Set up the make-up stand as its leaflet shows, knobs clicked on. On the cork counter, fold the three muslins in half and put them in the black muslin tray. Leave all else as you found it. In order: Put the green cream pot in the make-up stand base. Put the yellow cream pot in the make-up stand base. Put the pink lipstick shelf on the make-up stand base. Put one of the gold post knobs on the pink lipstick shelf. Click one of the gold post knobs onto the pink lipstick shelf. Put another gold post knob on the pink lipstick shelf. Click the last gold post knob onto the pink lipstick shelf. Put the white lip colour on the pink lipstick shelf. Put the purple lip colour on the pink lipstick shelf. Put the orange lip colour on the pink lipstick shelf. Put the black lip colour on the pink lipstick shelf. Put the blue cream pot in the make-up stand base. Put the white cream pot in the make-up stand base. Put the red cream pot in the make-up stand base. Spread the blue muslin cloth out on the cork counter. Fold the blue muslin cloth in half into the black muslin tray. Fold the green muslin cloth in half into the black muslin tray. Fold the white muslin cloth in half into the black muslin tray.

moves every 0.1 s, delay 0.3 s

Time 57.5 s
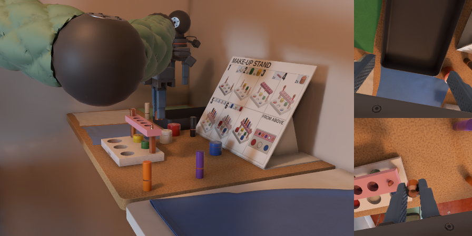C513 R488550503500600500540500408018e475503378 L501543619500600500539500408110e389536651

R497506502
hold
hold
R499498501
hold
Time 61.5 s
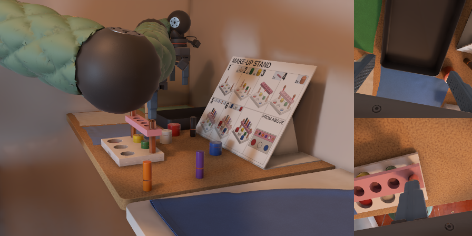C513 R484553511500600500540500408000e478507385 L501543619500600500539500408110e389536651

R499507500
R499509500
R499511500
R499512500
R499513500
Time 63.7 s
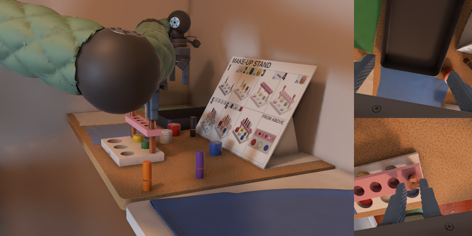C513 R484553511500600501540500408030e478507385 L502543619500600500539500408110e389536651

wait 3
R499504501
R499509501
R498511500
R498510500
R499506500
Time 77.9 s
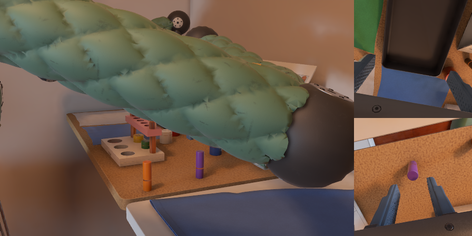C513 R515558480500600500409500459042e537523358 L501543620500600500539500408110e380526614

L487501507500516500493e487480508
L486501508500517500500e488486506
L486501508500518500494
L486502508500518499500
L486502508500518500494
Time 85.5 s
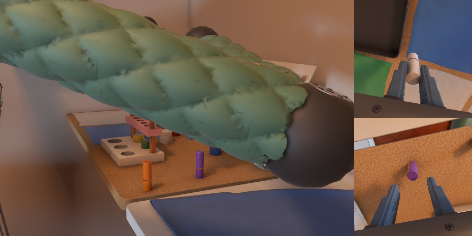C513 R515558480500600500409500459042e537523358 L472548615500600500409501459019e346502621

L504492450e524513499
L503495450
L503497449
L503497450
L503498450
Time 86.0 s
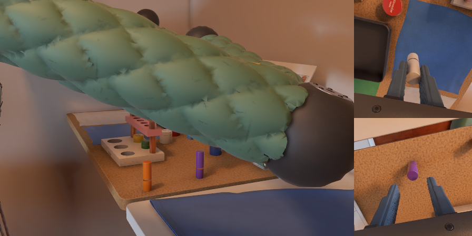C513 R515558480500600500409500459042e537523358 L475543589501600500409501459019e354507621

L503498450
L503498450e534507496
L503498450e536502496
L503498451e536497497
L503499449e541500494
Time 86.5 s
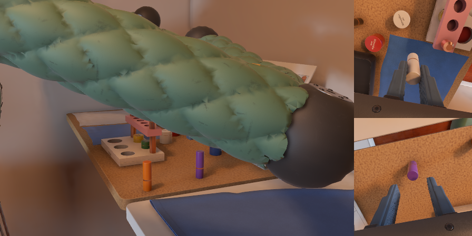C513 R515558480500600500409500459042e537523358 L477542562500600500409500459019e368516619

L504497447e545497493
L504499447e546493493
L503502455e540491493
L501506465e529501492
L500509478e517508492
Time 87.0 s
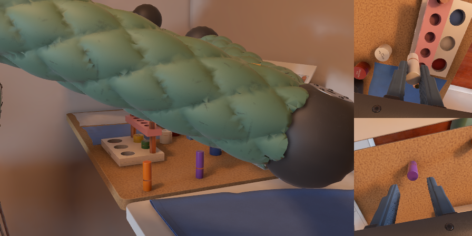C513 R515558480500600500409500459042e537523358 L479542536500600500409500459019e387515617

L499511488
L499507495
hold
hold
L500503499
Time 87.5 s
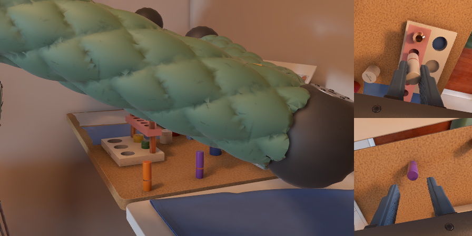C513 R515558480500600500409500459042e537523358 L480547520500600500409500459019e400514614

L500506499
L499508499
L499508499
L499508499
L500506498
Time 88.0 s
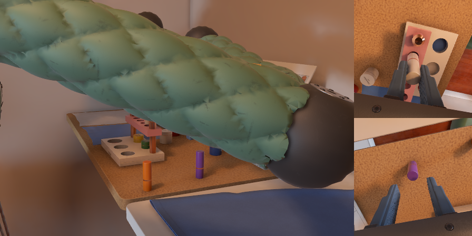C513 R515558480500600500409500459042e537523358 L480549520500600500409500459019e400515613

L500503498
hold
L499499499
hold
L499499499500500500519
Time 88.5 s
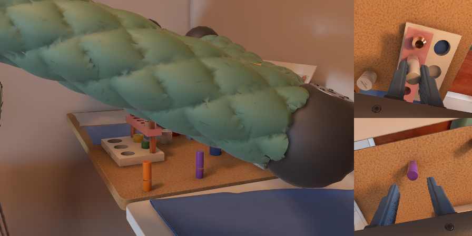C513 R515558480500600500409500459042e537523358 L480553520500600500409500459019e399517613

hold
hold
hold
hold
hold
R499500499 L499488499
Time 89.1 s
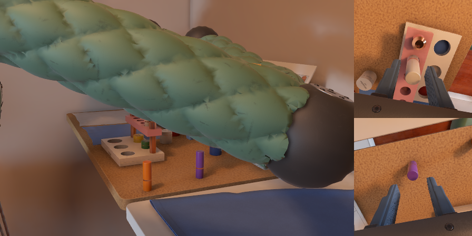C513 R515558480500600500409500459042e537523358 L480553520500600500409500459038e399517613

R499502499 L500477499
R500505498 L503470503
R500506498 L506469509
R500507498 L512480521
R499506499 L519493531
R499506499 L522501537
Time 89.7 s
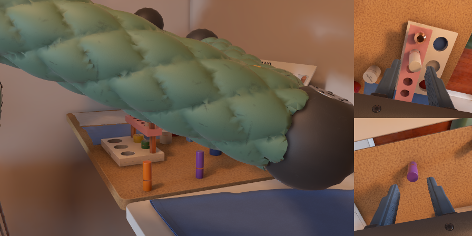C513 R515560480500600500409500459042e537523358 L481544521501600500409500459038e400514614

R500506499 L523502538501500500503
R500507498 L523502538
R499507498 L523501537
R499507498 L523501537
R499506498 L523501538
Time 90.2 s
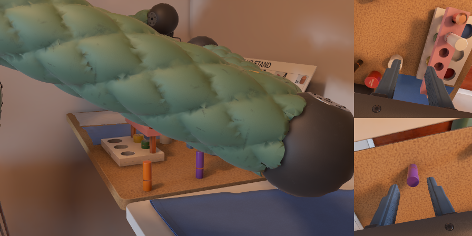C513 R515564480500600500409500459042e536525357 L492542539500600500409500459041e396510616

R500506498 L522501537
R500506499 L522502536e504497500
R499507499 L520510533e505500499
R499506498 L518519528e506506497
R499506498 L515526524e506510496
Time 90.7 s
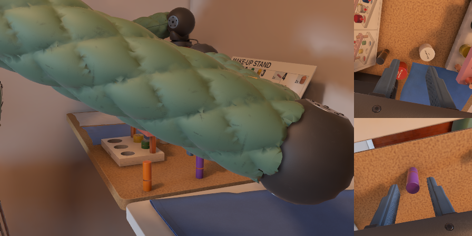C513 R515568480500600500409500459042e535527356 L504544560500600500409500459041e394508617

R500504499 L513525520
R499504499 L510520515
R499502498 L507513509
L503506503
hold
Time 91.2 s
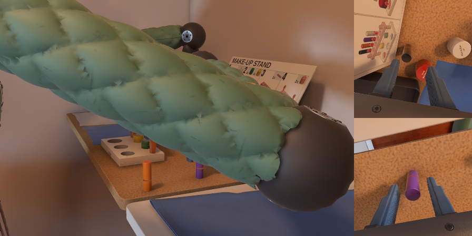C513 R515572480500600500409500459042e534529356 L513555574500600500409500459041e394509617

R500499499
L499499499
hold
hold
R499499498
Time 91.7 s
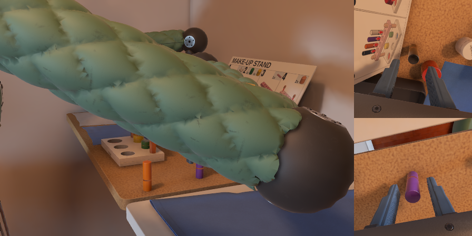C513 R515573479500600500409500459042e534529355 L514558576500600500409500459041e395511616

R500499497
hold
hold
hold
R499499499500500500495
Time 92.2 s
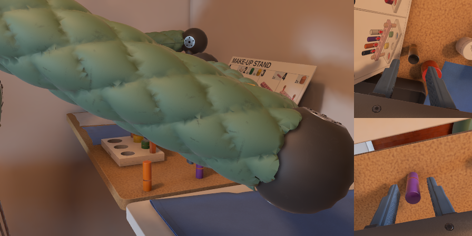C513 R515573479500600500409500459042e534529355 L514558576500600500409500459041e394511616

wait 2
R499499499500500500495
hold
R500498499500500500495
R500498499
R500499499500500500495
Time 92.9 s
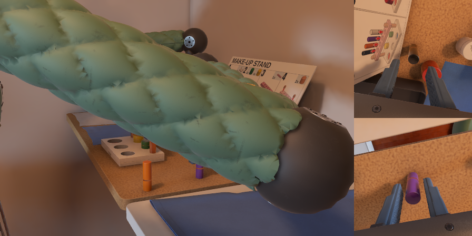C513 R515573479500600500409500459032e534529355 L514558576500600500409500459041e394511616

R499499499
R499499499501500500495
hold
R500499499500500500495
hold
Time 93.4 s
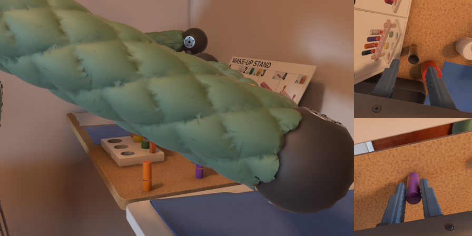C513 R515573479499600500409499459022e534529355 L514558576500600500409500459041e394511616

hold
hold
hold
R499488498
R499477499
R498467501
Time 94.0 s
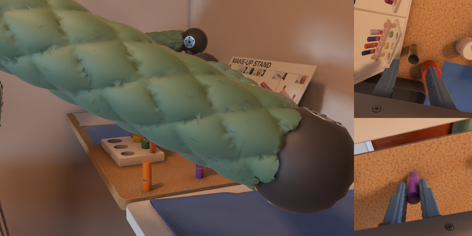C513 R515573479499600500409499459019e534529355 L514558576500600500409500459041e394511616

R497462505
R493468516e510484524
R490477527e513476534
R487484534e511480541
R485486538
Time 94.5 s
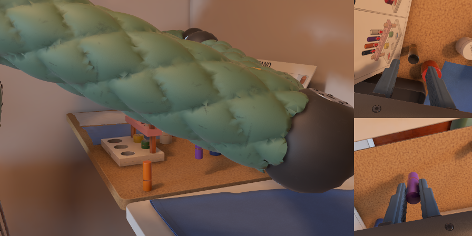C513 R514559481500600500409500459019e536524357 L514558576500600500409500459041e394511616

R484488540
R485487539e504486546
R484487539e505476546
R484487539e501481547
R484488539
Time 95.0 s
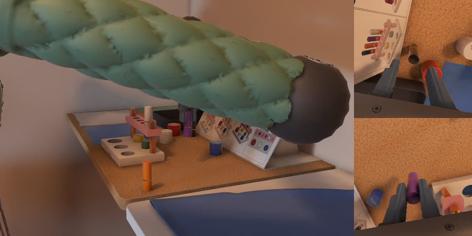C513 R507552501499600500409499459019e541516379 L514559576500600500409500459041e394511616

R483489538
R479491537
R474494531
R468496519
R465497506
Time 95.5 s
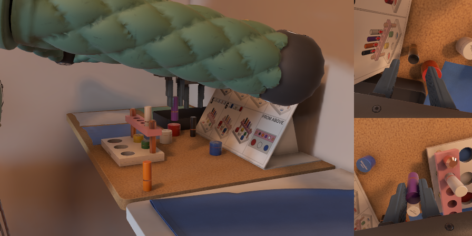C513 R498546523499600500409499459019e541507403 L514558576500600500409500459041e395511616

R464499494e496501512
R466501488e501488506
R477504489e502488503
R490506495
R497504498
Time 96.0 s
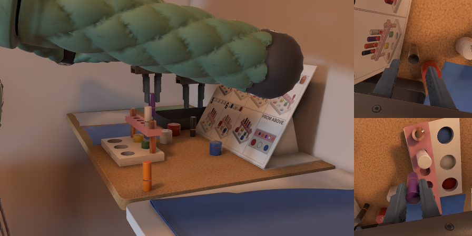C513 R481545528500600500409500459019e537507417 L514558576500600500409500459041e395511616

L500498499
R500499498
hold
hold
hold
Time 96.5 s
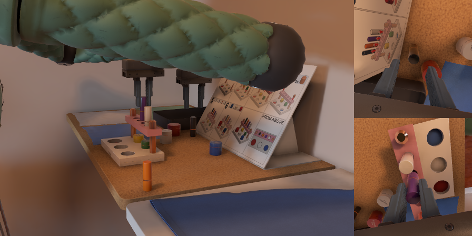C513 R477548527499600500409499459019e538504417 L514558576500600500409500459041e395511616

R500499500
R501500500
R500502499
R499503499
R499505499
R500507499
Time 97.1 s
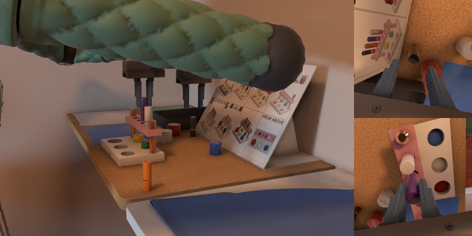C513 R477548527499600500409499459019e538504417 L514558576500600500409500459041e395511616

R500508499
R499507499
R499504498
hold
hold
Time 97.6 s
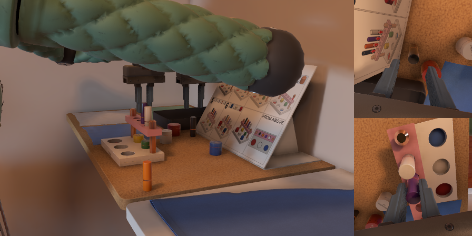C513 R477552527499600500409499459019e538506417 L514558576500600500409500459041e395511616

hold
R499499499500500500519
hold
hold
hold
hold
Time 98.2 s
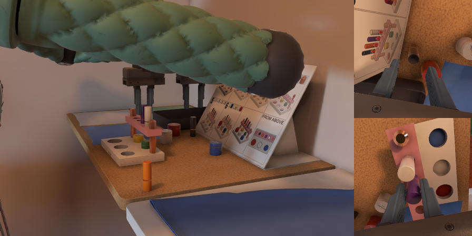C513 R477553527499600500409499459033e537507417 L514558576500600500409500459041e395511616

hold
R500488499
R500478498
R500471495
R500470489
R502479476
R505490464
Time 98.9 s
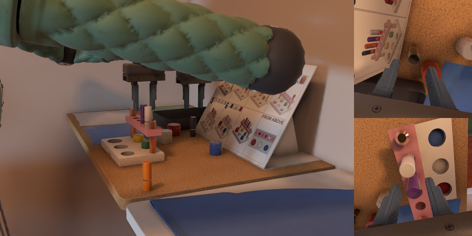C513 R477549527499600500409499459038e538505417 L514558576500600500409500459041e395511616

R505497458
R505499457500500500503
R504502457
R504505457
R503510457
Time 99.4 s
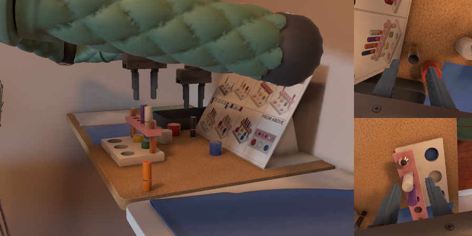C513 R479541513499600500409500459038e542501405 L514558576500600500409500459041e395511616

R503512458
R502513458
R503513459
R503514458
R503514458
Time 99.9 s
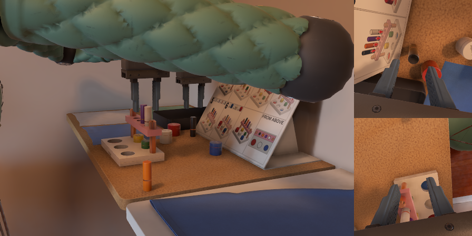C513 R481545491499600500409500459041e544503382 L514558576500600500409500459041e395511616

R502513459
R502514461
R502520468
R501527479
R500532490
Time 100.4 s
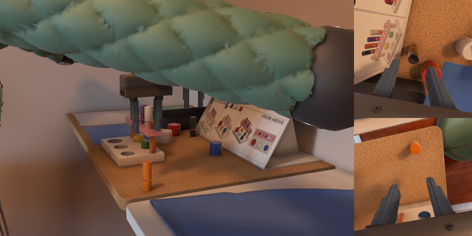C513 R483553469500600500409500459041e542507358 L514558576500600500409500459041e394511616

R500532497
R499526499
R499518499
R499509498
R500502499
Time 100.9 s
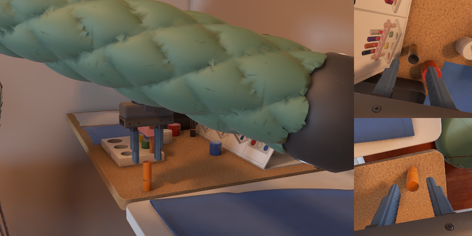C513 R484568460499600500409499459041e537514346 L514558576500600500409500459041e394511616

hold
hold
R499498499500500500495
hold
hold
R500499499500500500495
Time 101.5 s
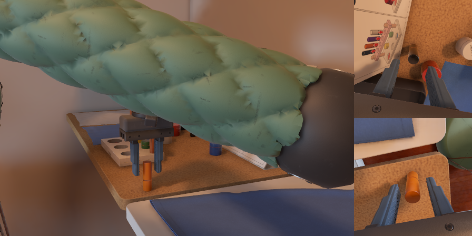C513 R484573460499600500409500459041e536517345 L514558576500600500409500459041e394511616

hold
R500499499500500500495
hold
R499499499501500499495
Re501497500
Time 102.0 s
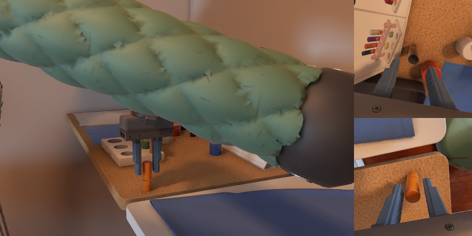C513 R484573460499600500409499459031e536517345 L514558576500600500409500459041e394511616

R499499498500500500495
hold
hold
R499499499500500500495
hold
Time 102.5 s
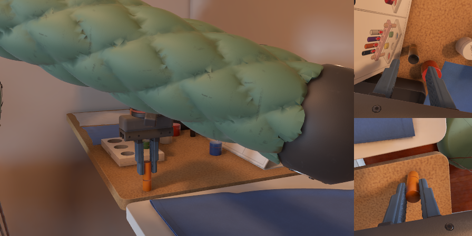C513 R484573460500600500409500459019e537516345 L514558576500600500409500459041e394511616

hold
R500488499
R499477500
R498468504
R495465510
R492468521
R488475531
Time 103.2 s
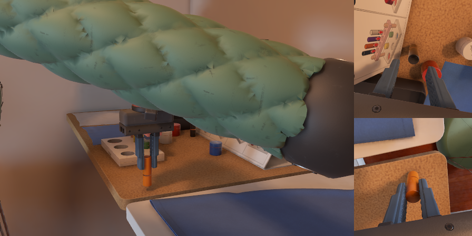C513 R484568460500600500409500459019e537514346 L514558576500600500409500459041e394511616

R486478537
R486480538e507494550
R486480538e505492550
R486481538
R485484540
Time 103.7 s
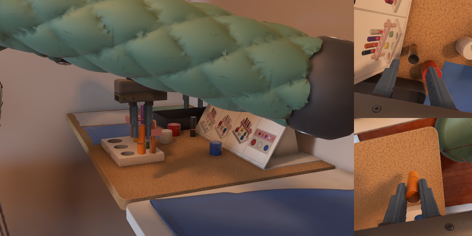C513 R480554473500600500409500459019e542509365 L514558576500600500409500459041e394511616

R485489540
R485494540
R486497542
R486499543
R486499543
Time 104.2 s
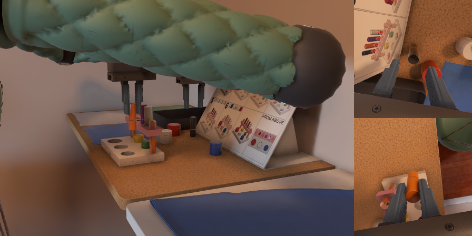C513 R472545494500600500409500459019e543506392 L514558576500600500409500459041e395511616

R486498542
R488498540
R497498537
R508499531
R521500524
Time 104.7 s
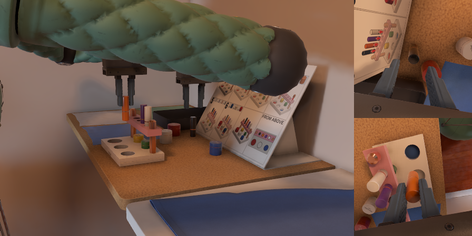C513 R465545518500600499409499459019e538506417 L514558576500600500409500459041e395511616

R528501516
R521503508
R509505503
R501504500
hold
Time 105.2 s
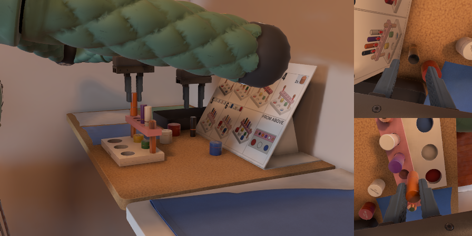C513 R471546534500600500409499459019e535504426 L514558576500600500409500459041e395511616

hold
hold
hold
hold
R500499498
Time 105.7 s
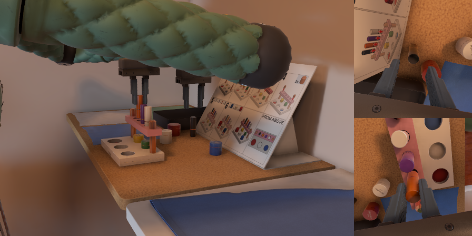C513 R473547535500600500409500459019e535504426 L514558576500600500409500459041e395511616

R500501498
R500503499
R500504499
R500505499
R499506499
R499507499
R499507498
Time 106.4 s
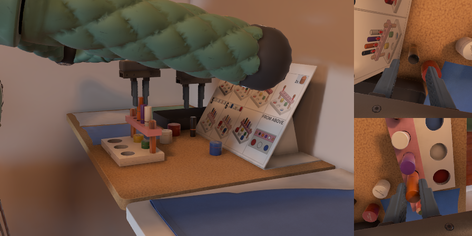C513 R474549535500600500409500459019e535505425 L514558576500600500409500459041e395511616

R499504498
hold
hold
R500499499500500500519
hold
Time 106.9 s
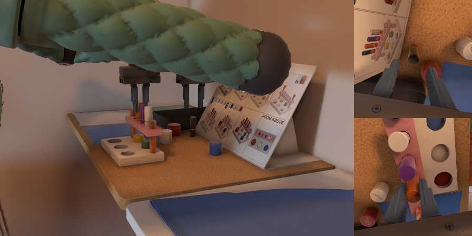C513 R474553535500600500409500459019e535507425 L514558576500600500409500459041e395511616

hold
hold
hold
hold
R499499499
hold
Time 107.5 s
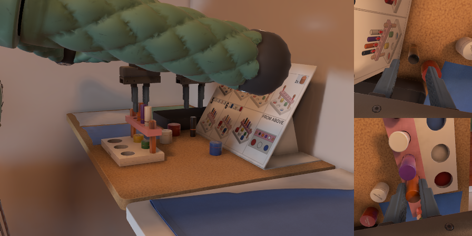C513 R474553535500600500409500459029e535507425 L514558576500600500409500459041e395511616

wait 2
R499488498 L500499499
R500478498 L500500499
R502470498 L499501498
R505469496500497500503 L499502498
R514478492500491500500 L499503499
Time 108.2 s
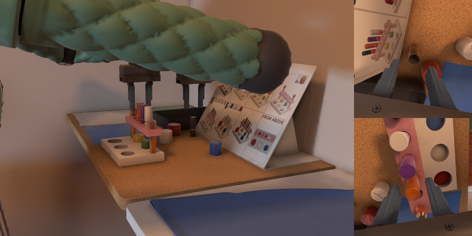C513 R474550535500600500409500459038e535507425 L514559576500600500409500459041e395511616

R523489488500486500503 L499503499
R528496485500484500500 L500503498
R529499484500483500500 L500503498
R529500484500483500500 L499503499
R529499485500483500504 L499502499
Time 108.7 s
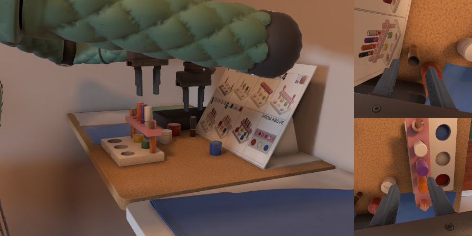C513 R481540531500600500416500446042e538499421 L514561576500600500409500459041e395512616

R528499485500483500500 L499502499
R528499485500483500500 L499503498
R527500487500483500500 L499503499
R524502490500483500504 L500503498
R522505494500483500500 L499503499
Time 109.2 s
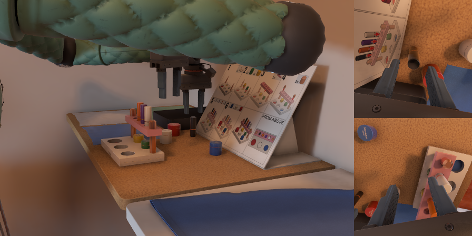C513 R497541524499600500437499422046e542496408 L514563576500600500409500459041e394512616

R521508498500483500500 L499503499
R520511502500483500500 L499503499
R518512503500483500503 L500503499
R517511504501483499500 L500502499
R517510504501483499500 L499502499
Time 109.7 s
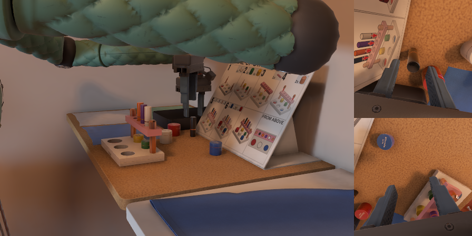C513 R510544521499600500465499406050e544495400 L514566576500600500409500459041e394513616

R517510504500483500500 L499502498
R516511504500483500503 L499503499
R517511504500483500500 L500503499
R517512504500483500500 L499503499
R516514504501483500500 L499502498
